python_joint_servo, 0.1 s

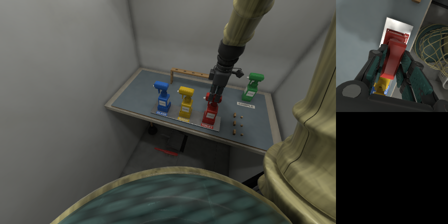R joints 160 -4 -19 130 17 -33 92, 535 -344 213, 0 -2 -100, -84 54 -1, 28. Torso joints 659. Camera 124 -17 644, 63 -15 -76, -22 -97 0
arm.servo_j([2.798, -0.072, -0.324, 2.271, 0.288, -0.575, 1.609])
arm.gripper.move(0.028)
torso.move(0.659)

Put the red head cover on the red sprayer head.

arm.servo_j([2.787, -0.057, -0.320, 2.274, 0.293, -0.560, 1.604])
arm.gripper.move(0.000)
